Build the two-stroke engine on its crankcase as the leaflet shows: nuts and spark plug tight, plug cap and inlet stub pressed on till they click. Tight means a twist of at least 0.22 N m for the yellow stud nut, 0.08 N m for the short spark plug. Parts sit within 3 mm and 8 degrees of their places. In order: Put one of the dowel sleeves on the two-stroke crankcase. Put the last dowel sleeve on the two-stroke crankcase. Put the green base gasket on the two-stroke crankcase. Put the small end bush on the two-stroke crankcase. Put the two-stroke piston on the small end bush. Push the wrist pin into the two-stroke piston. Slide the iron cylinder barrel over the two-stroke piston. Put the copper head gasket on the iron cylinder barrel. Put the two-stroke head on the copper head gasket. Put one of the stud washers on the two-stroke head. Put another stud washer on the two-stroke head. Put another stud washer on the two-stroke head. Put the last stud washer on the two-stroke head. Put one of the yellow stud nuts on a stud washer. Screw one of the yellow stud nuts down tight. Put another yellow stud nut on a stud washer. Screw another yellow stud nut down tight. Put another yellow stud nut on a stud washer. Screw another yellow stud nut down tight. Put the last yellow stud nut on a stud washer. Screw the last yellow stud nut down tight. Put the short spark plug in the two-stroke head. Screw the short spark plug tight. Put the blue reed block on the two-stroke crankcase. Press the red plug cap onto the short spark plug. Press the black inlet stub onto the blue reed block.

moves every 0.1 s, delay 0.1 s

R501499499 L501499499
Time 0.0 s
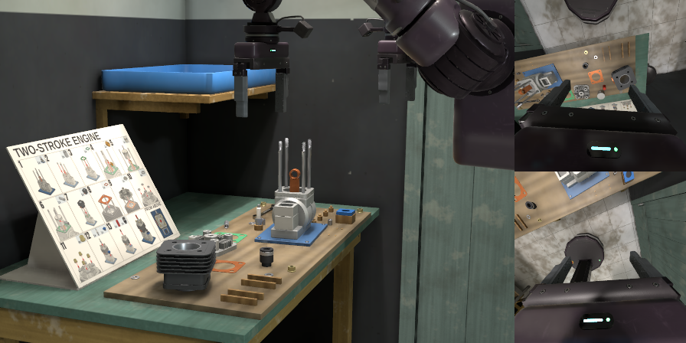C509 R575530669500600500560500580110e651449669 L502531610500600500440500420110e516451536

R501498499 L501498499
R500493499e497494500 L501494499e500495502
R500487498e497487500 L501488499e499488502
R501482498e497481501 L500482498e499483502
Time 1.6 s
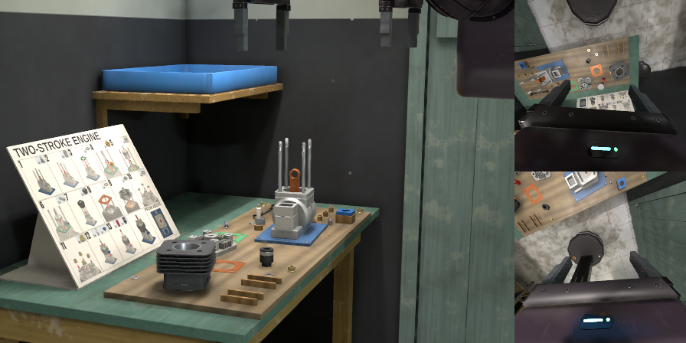C509 R575500669500600500560500580110e651421668 L502501610500600500440500420110e517423536

R500480499e496480501 L500481499e499481503
R501480499e497479500 L501480499e499481503
R501479499e497479500 L501479498e500480502
R501480498e497480501 L501480498e500481502
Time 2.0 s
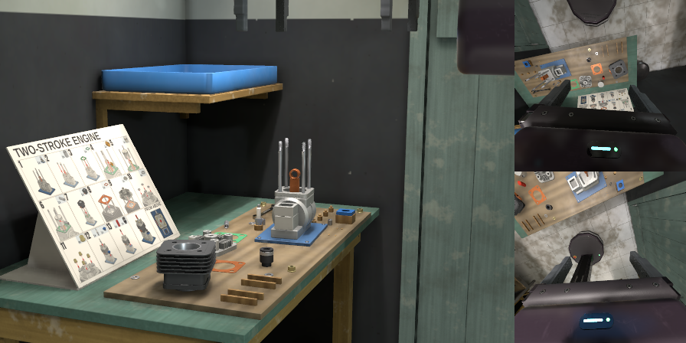C509 R575491669500600500560500580110e651412669 L501492610500600500440500420110e517414536

R501484498e496482502 L501484498e498483503
R501489499e496485503 L501489499e498487503
R500495499
L500499499
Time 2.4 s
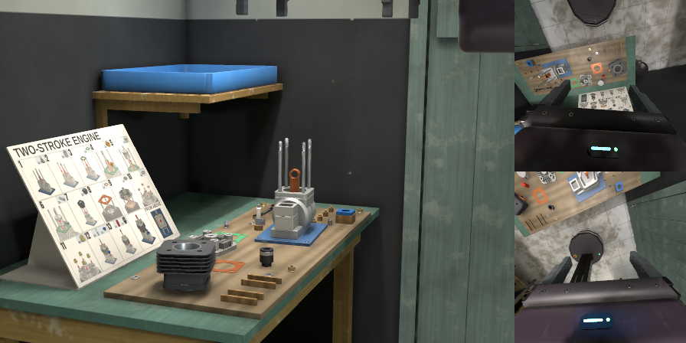C509 R575485669500600500560500580110e651405669 L502486610500600500440500420110e516406536

hold
hold
hold
hold
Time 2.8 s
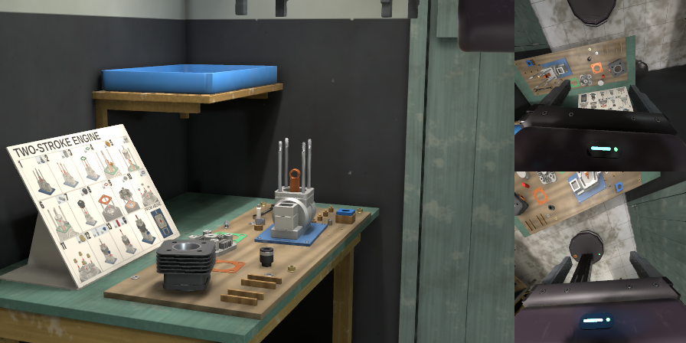C509 R575485669500600500560500580110e650404669 L501486610500600500440500420110e516406536

R502499499
R503499502
R504499505500500501500
R507498508500501502500
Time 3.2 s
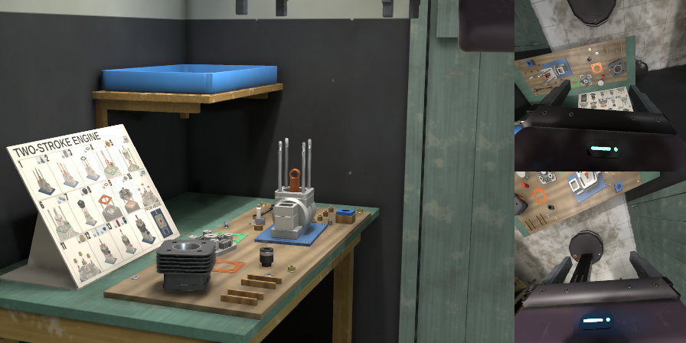C509 R576485670500600500560500580110e651405669 L501486610500600500440500420110e516406536

R510499511500501502500e511502500
R512500513499500502500e512502499
R514500514499500503500e515506500
R516501516499501504500e518509501
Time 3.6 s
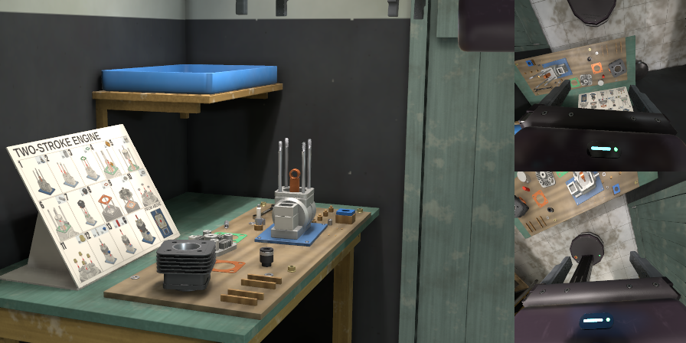C509 R580485676496600498561503579110e657406670 L502486610500600500440500420110e516406536

R518504516498500504500e520510501
R519506515497499504500e520513501
R519508514497498505500e521516502
R519511512497498506500e522519502
